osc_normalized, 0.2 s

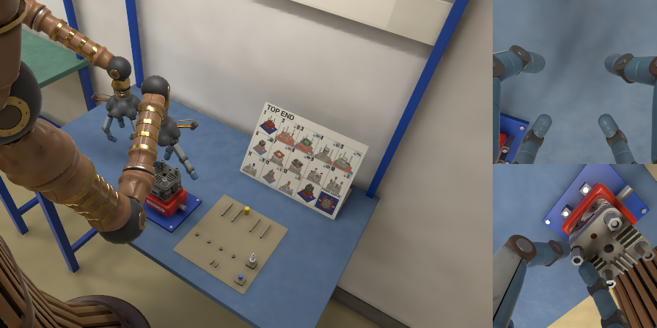R 498 126 188, 1 1 -100, -96 -26 -1, 22, tips 0 -21 179, 146 0 158, 0 21 179, -146 0 158. L 499 396 115, 0 0 -100, -1 100 0, 101, tips 0 60 179, 61 0 179, 0 -60 179, -60 0 179. Base. Camera 73 -745 1108, 49 52 -69, 78 -62 9

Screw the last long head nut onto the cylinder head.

[0.000, 0.000, 0.000, 0.000, 0.000, 0.000, 0.86, 0.000, 0.033, -0.001, 0.000, 0.000, 0.000, 0.005, -0.033, 0.002, 0.000, 0.000, 0.000, -0.002, 0.000, 0.001, 0.000, 0.000, 0.000, -0.03, 0.000, 0.000, 0.000, 0.000, 0.000, 0.000, 0.000, 0.000, 0.000, 0.000, 0.000, 0.000, 0.000, 0.000, 0.000]
